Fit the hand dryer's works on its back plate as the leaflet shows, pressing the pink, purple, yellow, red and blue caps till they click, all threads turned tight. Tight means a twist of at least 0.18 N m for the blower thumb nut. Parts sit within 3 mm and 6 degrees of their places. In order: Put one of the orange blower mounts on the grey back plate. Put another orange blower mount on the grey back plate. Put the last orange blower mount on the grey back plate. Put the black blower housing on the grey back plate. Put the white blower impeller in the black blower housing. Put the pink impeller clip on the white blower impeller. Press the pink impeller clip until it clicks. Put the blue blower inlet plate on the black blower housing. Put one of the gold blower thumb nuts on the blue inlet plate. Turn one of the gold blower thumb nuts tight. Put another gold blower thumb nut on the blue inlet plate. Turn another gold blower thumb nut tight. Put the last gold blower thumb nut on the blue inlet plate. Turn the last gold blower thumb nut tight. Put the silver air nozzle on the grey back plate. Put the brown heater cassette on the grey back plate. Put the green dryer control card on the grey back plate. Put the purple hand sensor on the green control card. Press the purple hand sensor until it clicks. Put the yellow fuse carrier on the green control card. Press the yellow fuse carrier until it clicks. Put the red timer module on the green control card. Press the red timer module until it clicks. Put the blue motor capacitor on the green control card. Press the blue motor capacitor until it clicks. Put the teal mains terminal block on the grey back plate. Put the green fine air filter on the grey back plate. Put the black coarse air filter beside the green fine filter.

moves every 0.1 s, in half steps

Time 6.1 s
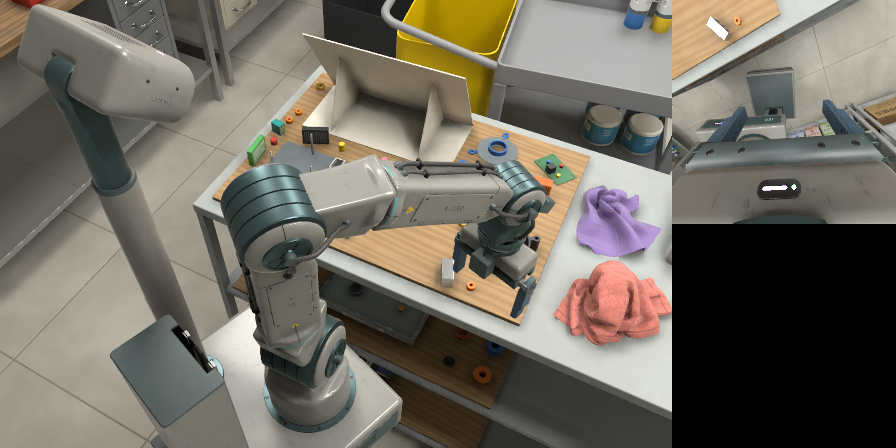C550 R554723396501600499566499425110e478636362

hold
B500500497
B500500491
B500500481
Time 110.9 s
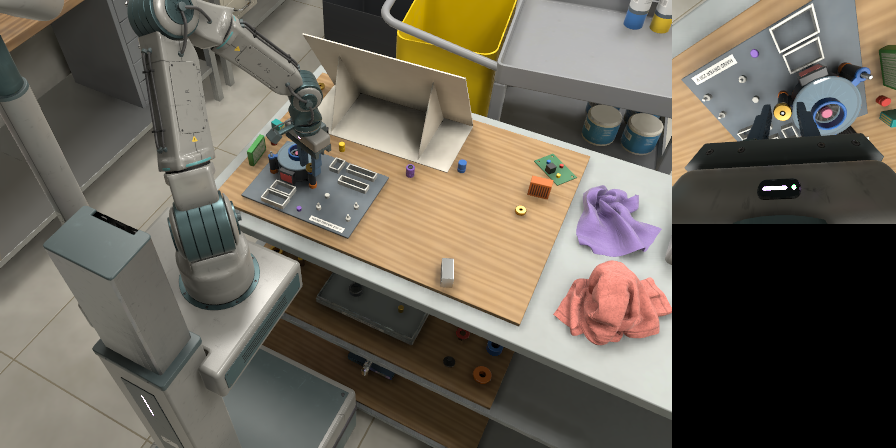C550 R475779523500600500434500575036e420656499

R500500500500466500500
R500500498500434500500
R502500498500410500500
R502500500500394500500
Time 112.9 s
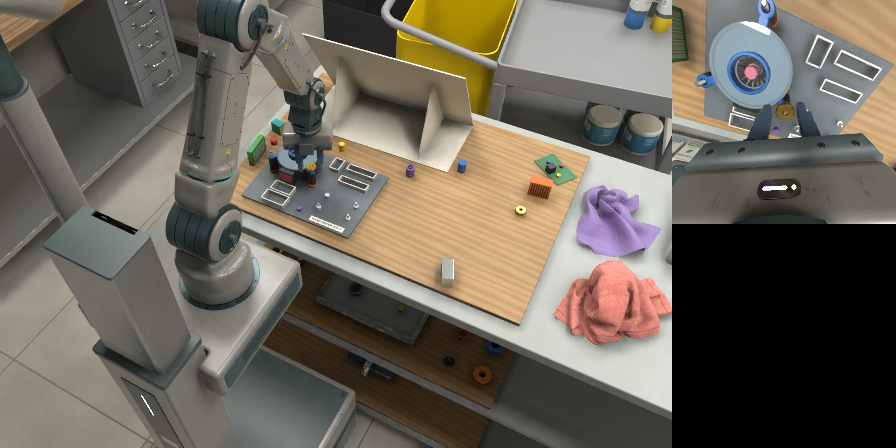C550 R476778524500600500600500506036e454646480

R500500500500384500500
R500500500500386500500
R500500500500386500500e522502487
R500500500500388500500
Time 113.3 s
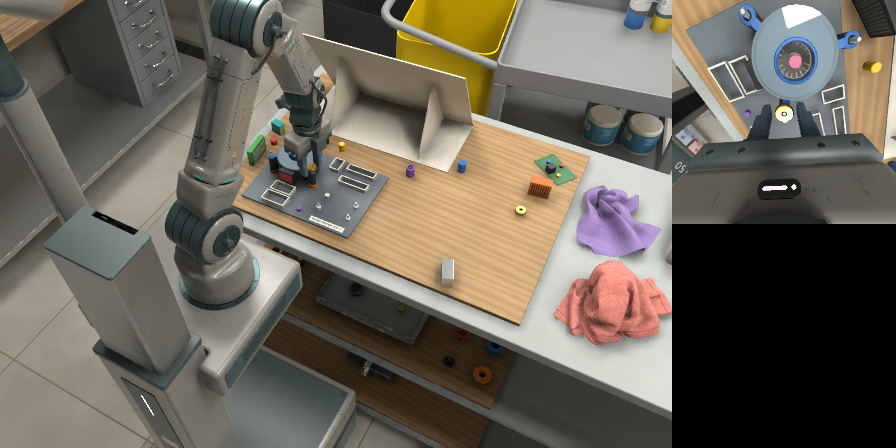C550 R476778524500600500568500573036e459647477

R500500500500400500500
R502500498500418500500
R500500498500452500500
R498500500500484500474
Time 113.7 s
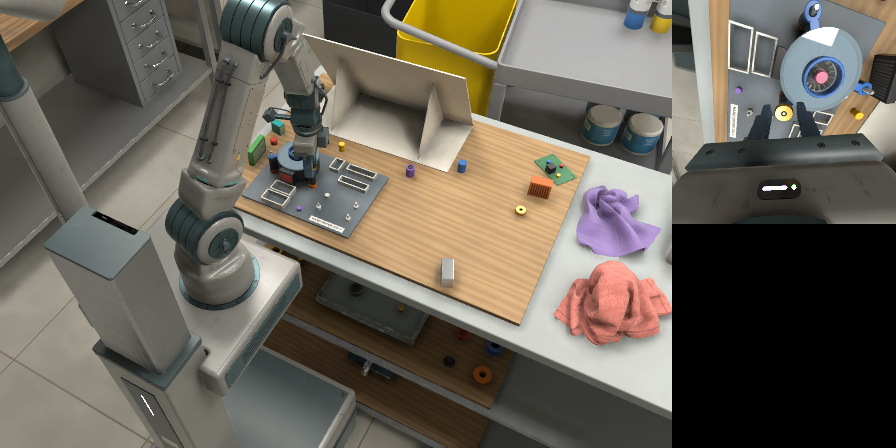C550 R476778524500600500514500599036e463647475

hold
hold
hold
R500500500500508500500
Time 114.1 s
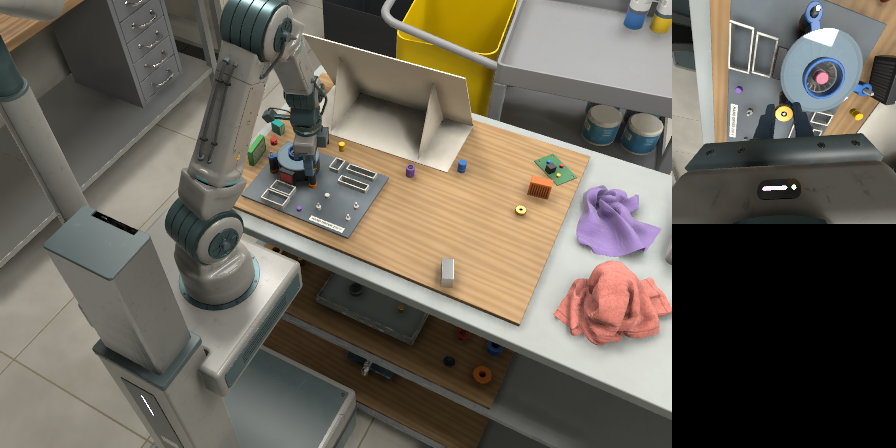C550 R476778523500600500515500599025e463647475

R500500500500536500500
R500500500500568500500
R500500500500594500500
R500500500500608500500
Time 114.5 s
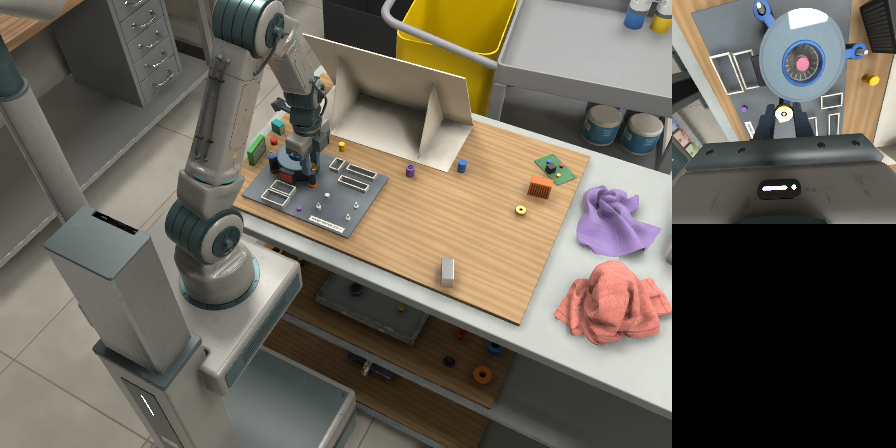C550 R476778524500600500565500576025e460647476

R500500498500612500500
R500500498500614500500
R500500498500616500500
R498500498500616500500
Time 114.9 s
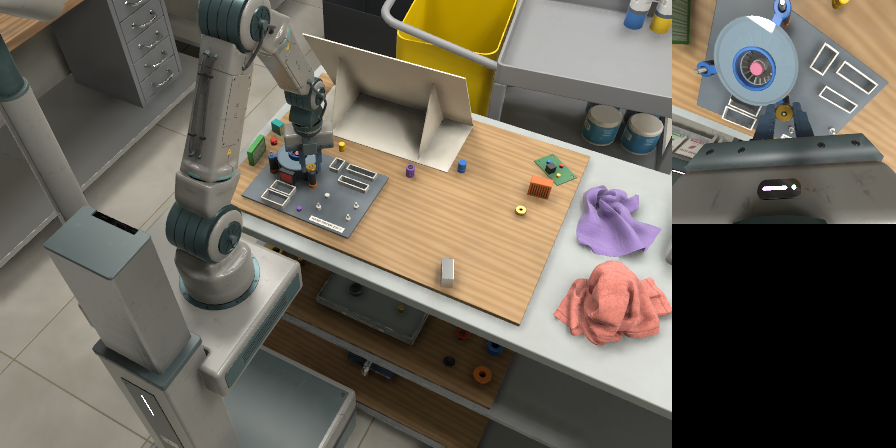C550 R476778524500600500600500499025e454646479

R498500498500614500500
R498500498500614500500
R496500498500614500500
R496500498500616500500
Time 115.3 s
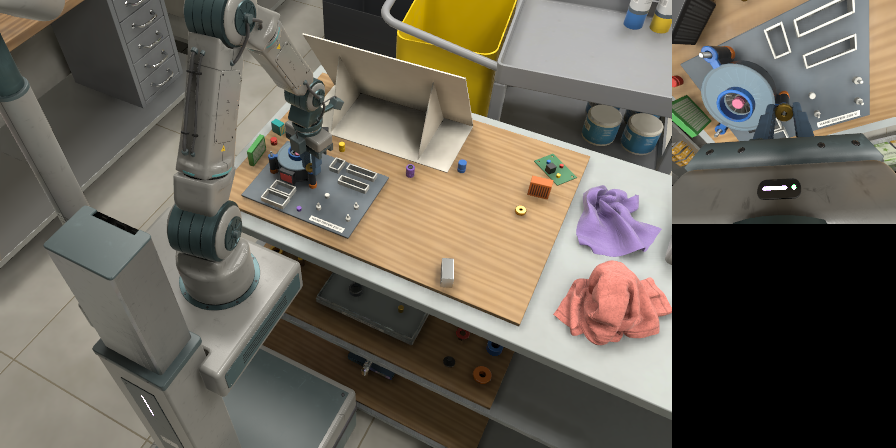C550 R476779524501600501564500423024e448647483

R496500498500616502500
R494500498500614502500
R494500500500614502500
R494500500500614502500
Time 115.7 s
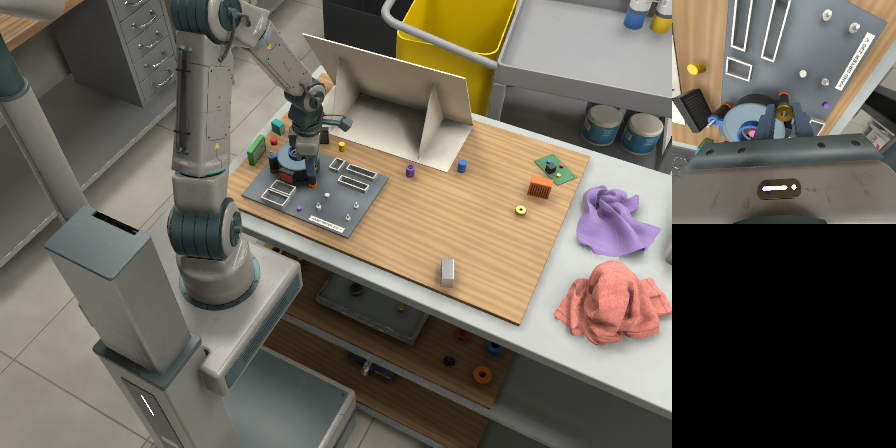C550 R476779523500600500492500400024e442647486

R494500500500614502500e463508523
R494500502500614500500
R494500502500614500500
R494500502500614502500
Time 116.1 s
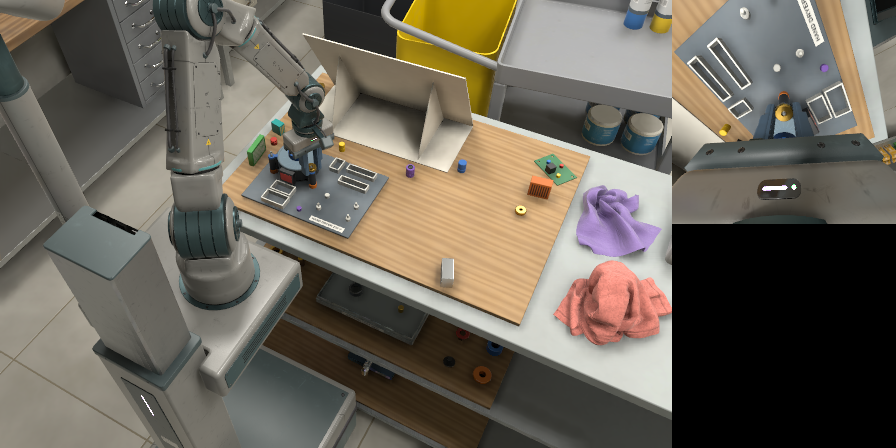C550 R476779523500600500413500450024e434649491

R496500502500614500500
R496500504500616500500
R496500504502616500500
R498500504502612500500
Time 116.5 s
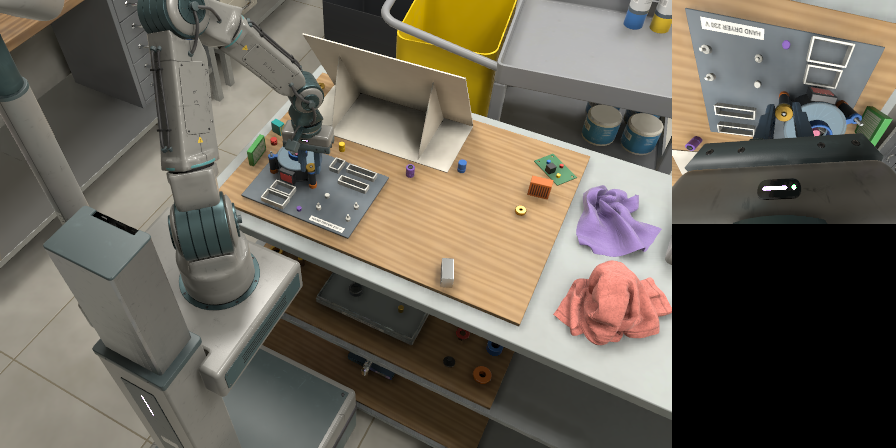C550 R476779523500600500406500535024e426653496

R498500504500600500500
R498500504500582500500
R498500504500546500500
R500500504500514500500
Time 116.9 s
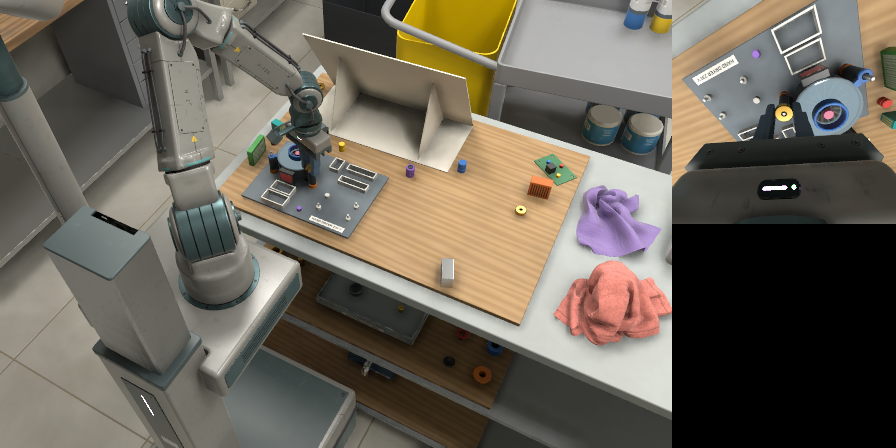C550 R476779523500600499434500575024e420656499

R500500504500502500500
hold
R500500504500498500511
hold
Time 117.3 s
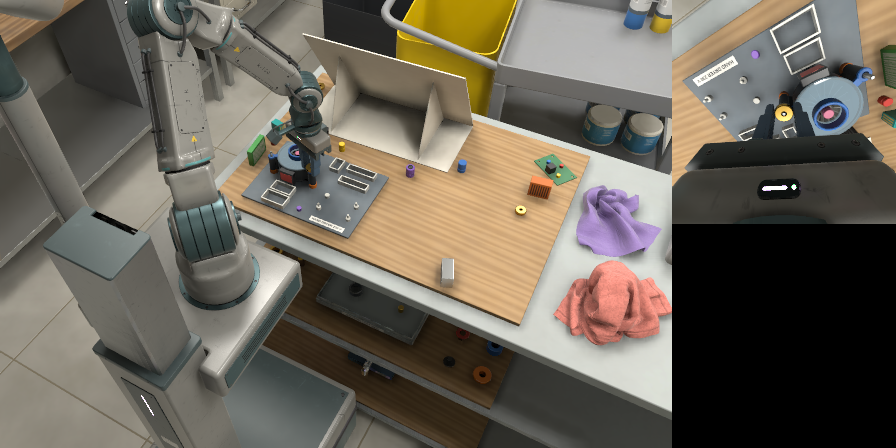C550 R476779523500600499434500575036e419657500

hold
hold
R500500498500494500500
R500500498500468500500
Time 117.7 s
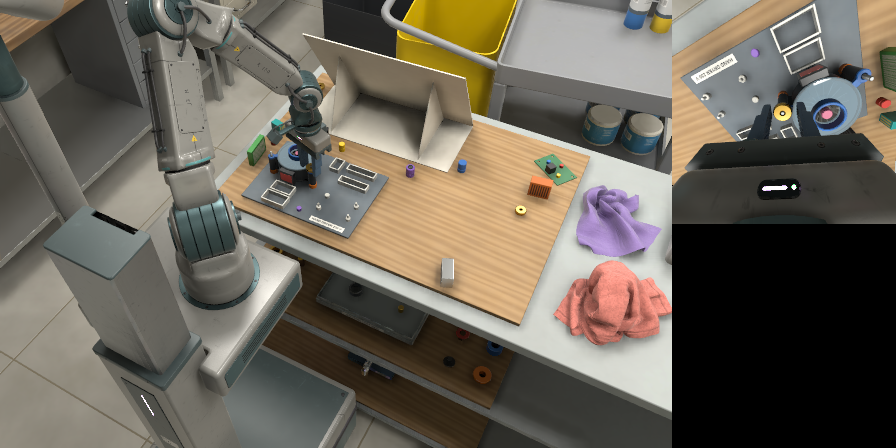C550 R475779523500600499430500572035e420657500

R500500498500436500500
R500500500500410500500
R500500500500396500500
R500500500500390500500
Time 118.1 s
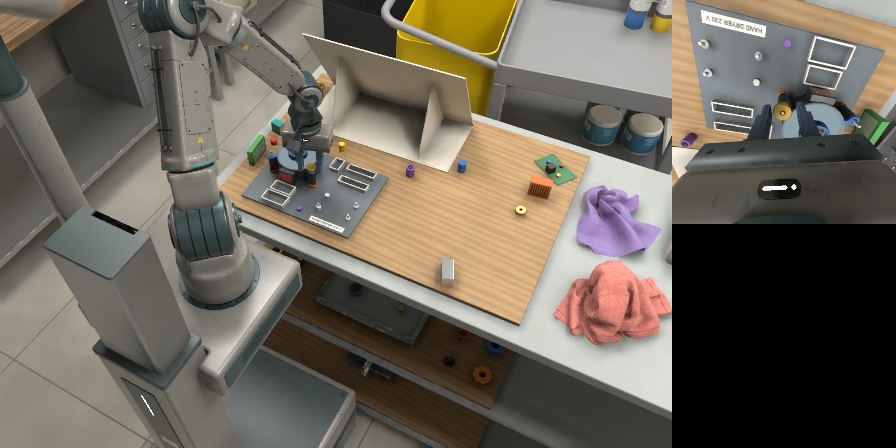C550 R476779523500600499402500521035e426653496

R500500500500388500500
R500500500500388502500
R500498500500388502500
R500498500500388500500
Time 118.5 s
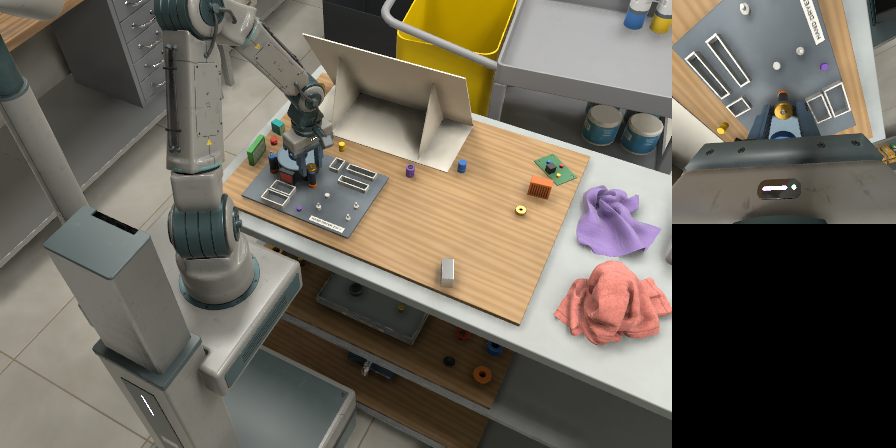C550 R476779523500600500427500432035e434649491

R500500500500388500500
R500500500500388500500
R500500500500388500500
R500500498500388502500
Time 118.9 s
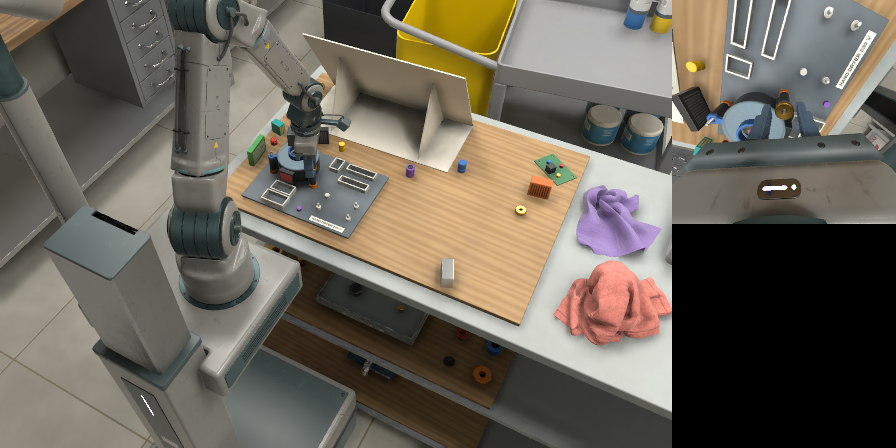C550 R475779523500600500504500400035e441647487

R500500498500388502500
R500500500500388500500
R500500500500388500500
R500500500500388500500
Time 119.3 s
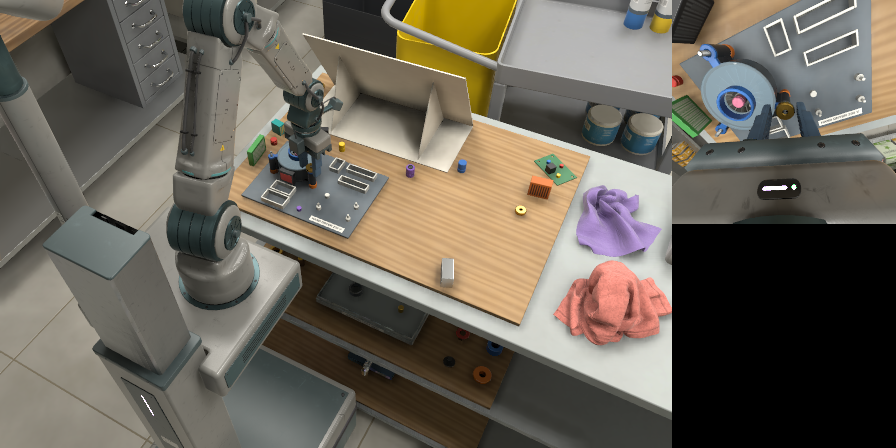C550 R476779523500600500578500437035e448647483

R502500500500388500500
R500500500500388500500
R500498500500388500500
R500498500500388500500
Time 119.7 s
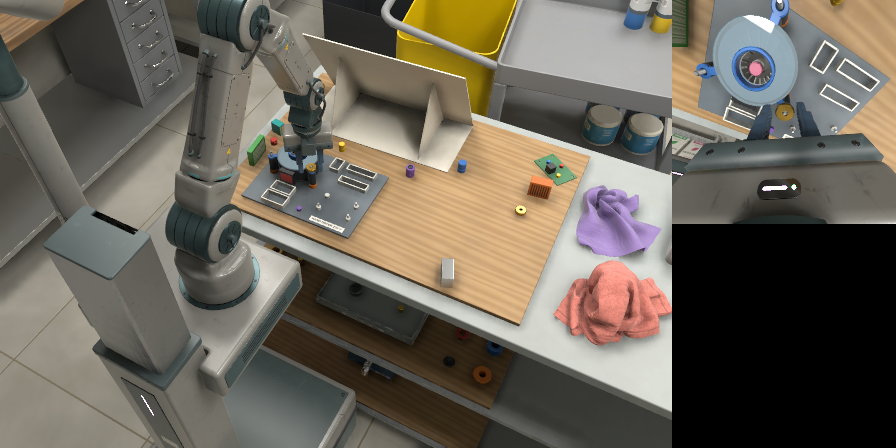C550 R476779524500600500600500507035e454646480

R500500500500388500500
R500502500500388500500
R500500500500392500500
R500500498500404500500
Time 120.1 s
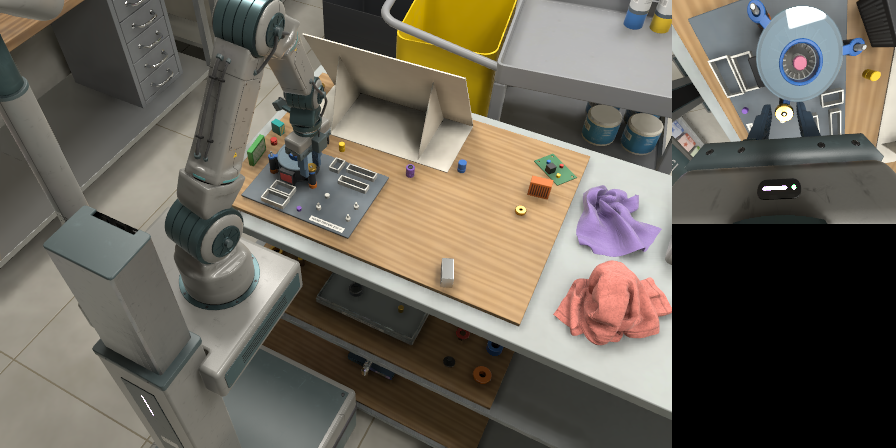C550 R476779524500600500554499584035e460647477

R500500500500420500500
R500500500500454500500
R500500500500484500474
hold
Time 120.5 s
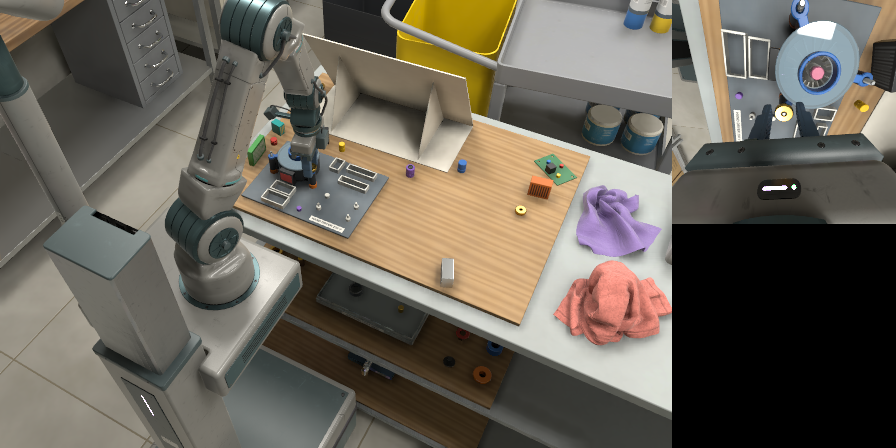C550 R476779524500600500526500596025e463647475

hold
hold
R500500500500508500500
R500500500500536500500
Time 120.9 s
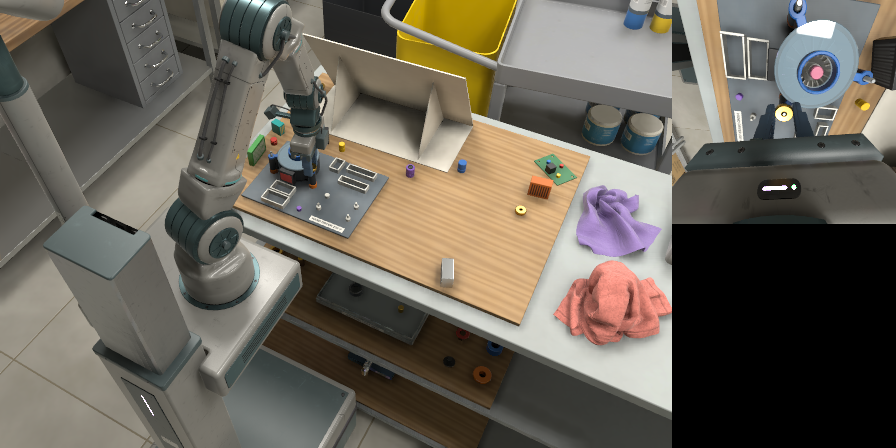C550 R476779524500600500532500595024e463647475

R500500500500568500500
R500500500500594500500
R500500498500608500500
R500500498500614500500
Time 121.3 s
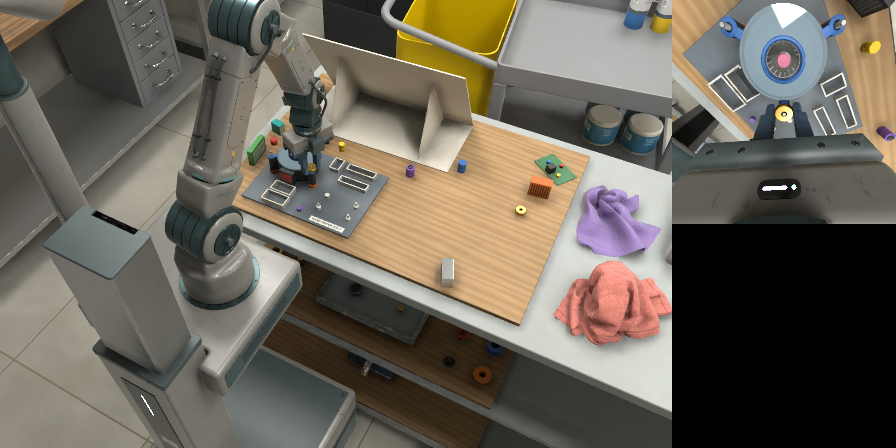C550 R476779524500600500581500558024e458647478

R500500498500614500500
R498500498500614500500
R498500498500616500500
R498500498500616500500
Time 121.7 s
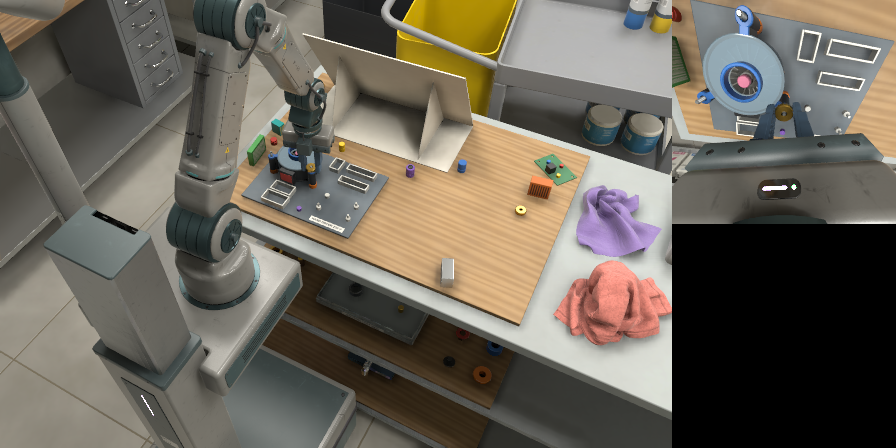C550 R476779524501600501594500465024e452646481

R496500498500614500500e465502519
R496500498500614502500
R496500498500614502500
R496500498500616502500
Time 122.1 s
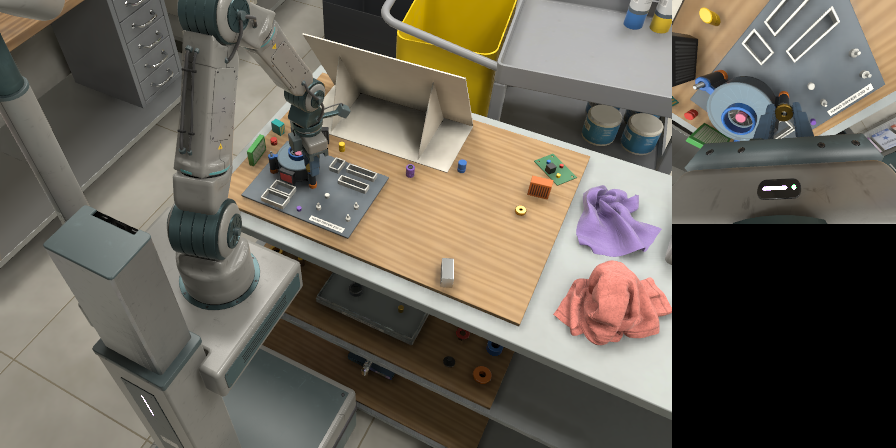C550 R476779523501600500533500406024e446647485

R494500498500616502500
R494500500500614502500
R494500500500614500500
R494500500500616500500
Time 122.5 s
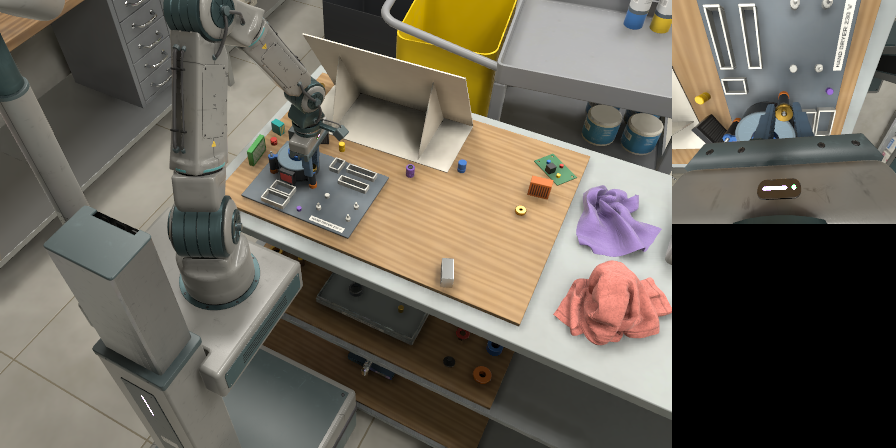C550 R476779523501600500449500414024e439648488

R494500502500616500500
R494500502500616502500
R496500502502616500500
R498500500500616500500
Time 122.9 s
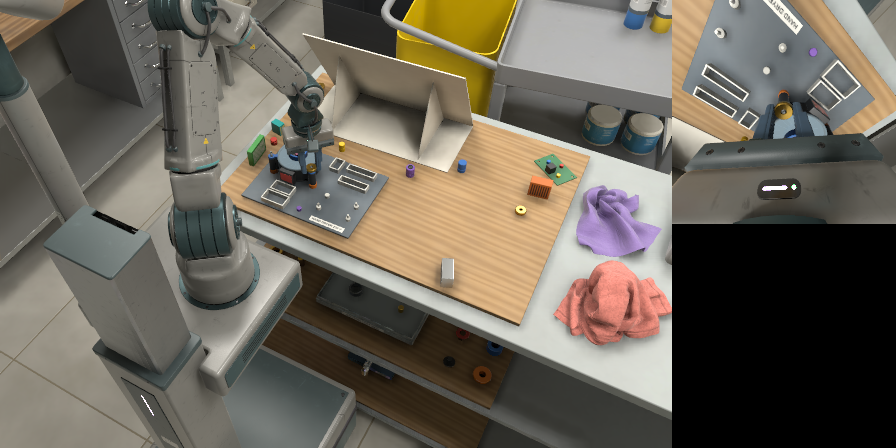C550 R476779524500600500401500483025e431650492

R498502498500616500500
R496502498500618500500
R496502498500616500500
R496502500500602502500
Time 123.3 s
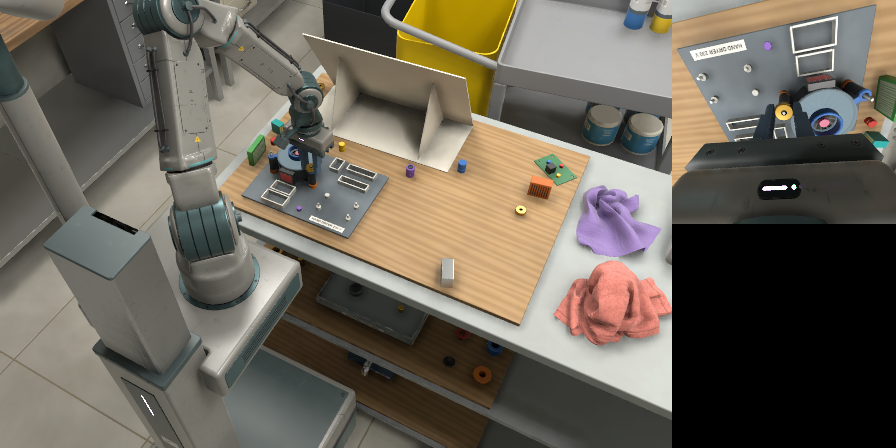C550 R476779523500600500422500563025e423654497

R496502500500584502500
R496502502500550500500
hold
hold
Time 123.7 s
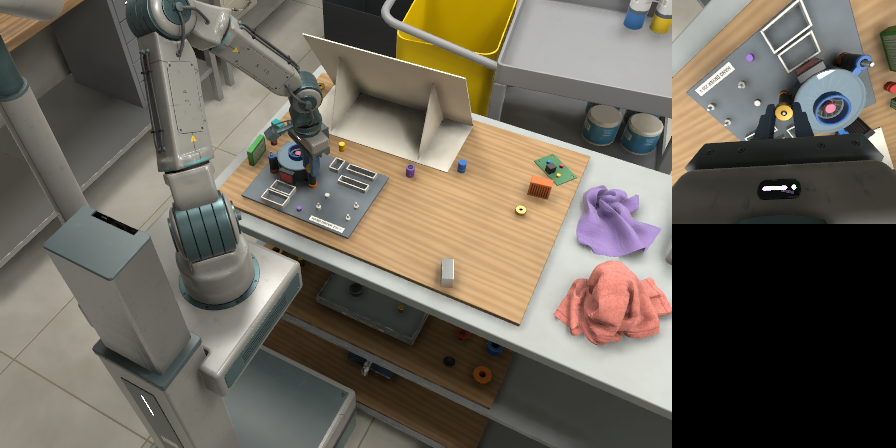C550 R476779523501600500445500583024e418657500

hold
R498502500500500502510
hold
hold
R500500500
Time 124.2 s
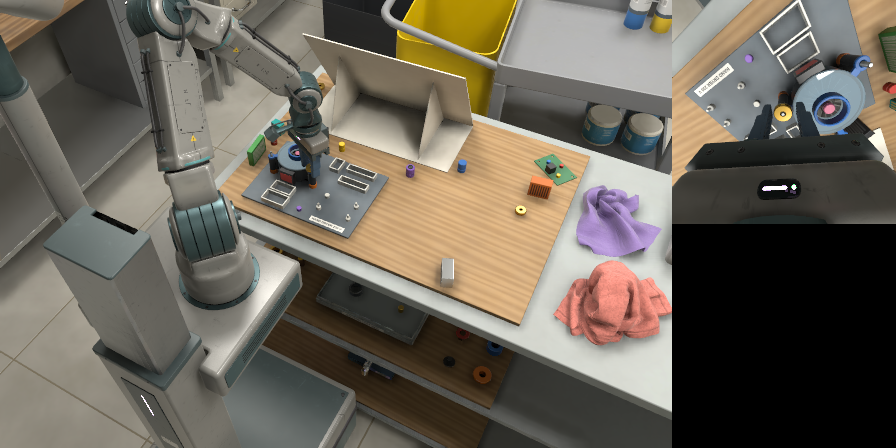C550 R475779523500600500445500583034e419657500

R500486500
R502462500e477490483
R522448495e476498491
R556454488500500498500e504500502
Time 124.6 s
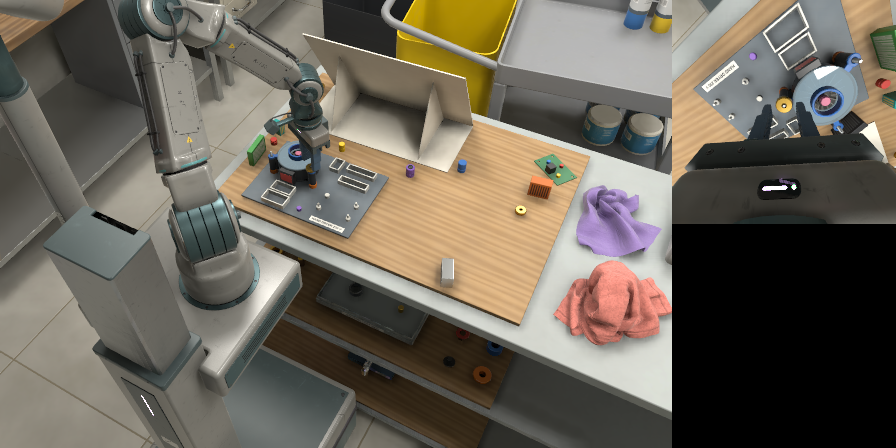C550 R477772523500600500445500583034e416656498

R586472483502500498500e540504513
R601494479502500498500e565512524
R605508479502500496500
R603510481
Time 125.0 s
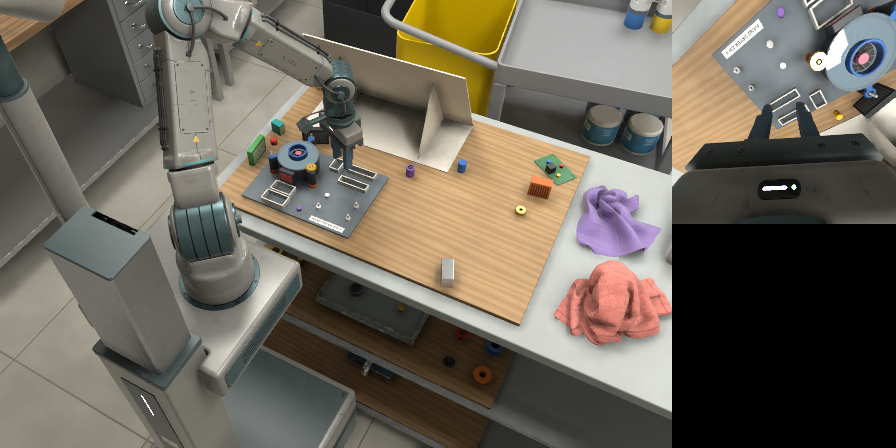C550 R498770519502600501445500583034e428658502

R605510479502500496508
R605510479502502496500
R603510479502502496500
R605510479504500496500
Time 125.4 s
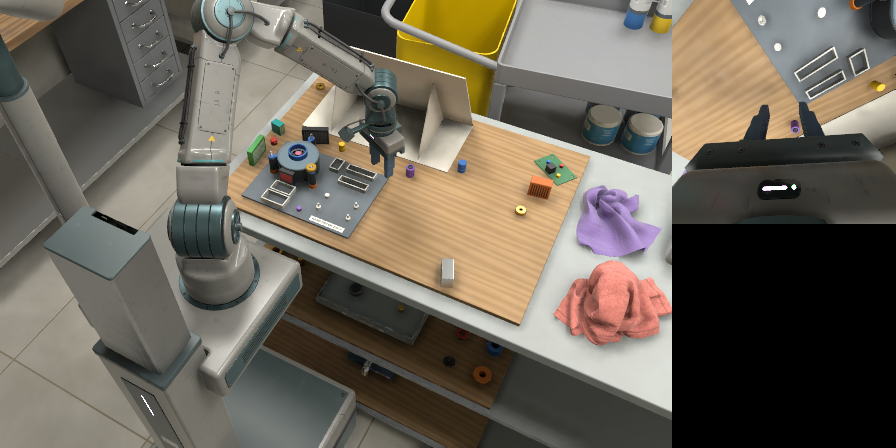C550 R521772515504600502446500584042e445664507

R605510479504500496500
R605510479502500496500
R603510481502500496500
R603510481504500496500
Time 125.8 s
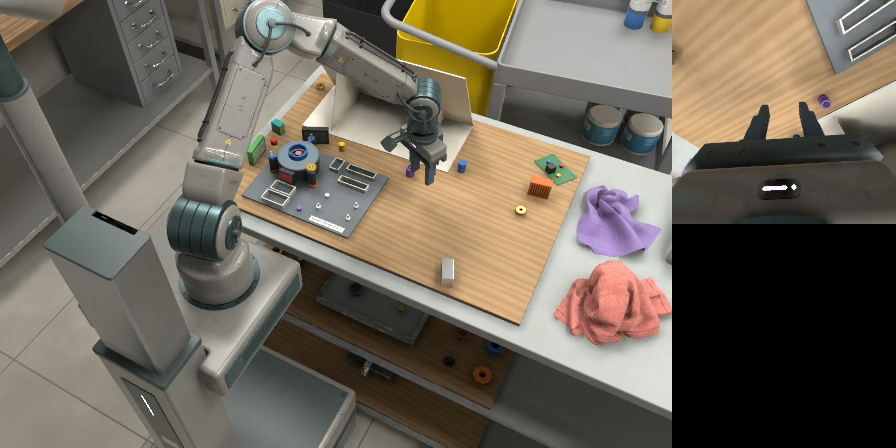C550 R541774511506600504445500584042e464672508

R605510479
R603510479502500496500
R605510479502500494500
R605510481e575554480
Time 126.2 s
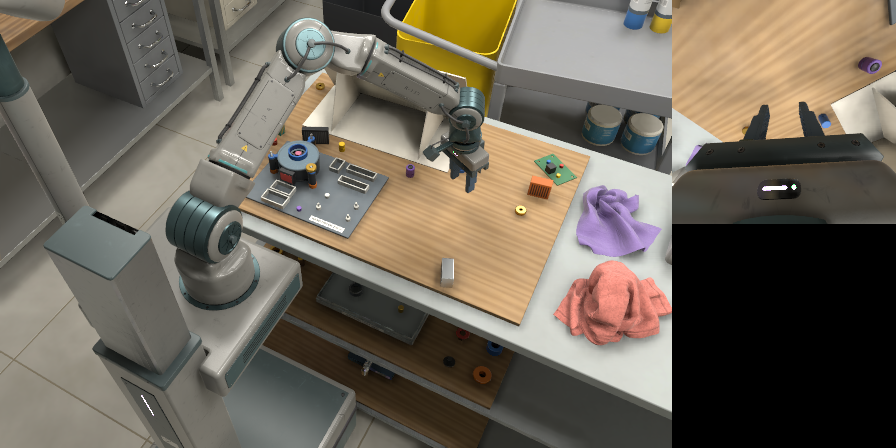C550 R564777506508600505445500584042e482682505

R605510481504500496500e577558474
R603510481
R601514479502500496500
R597522481502500496500
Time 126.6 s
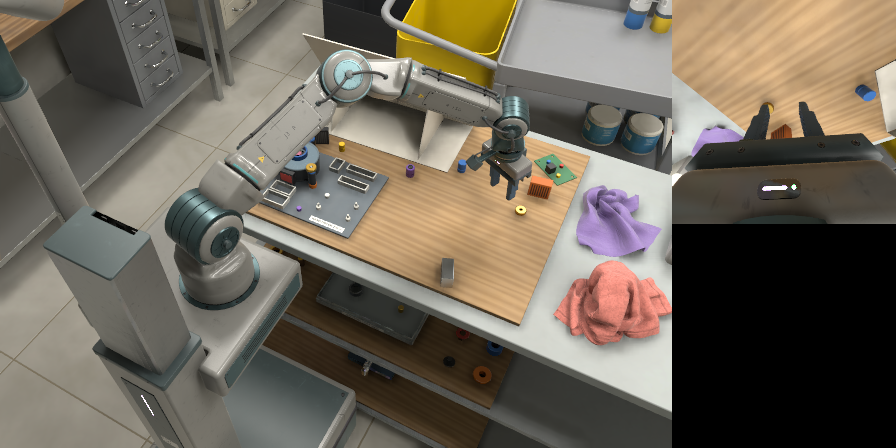C550 R590779501510599507445500584042e499696497

R574534488502500496500
R536542493
R510534500
hold
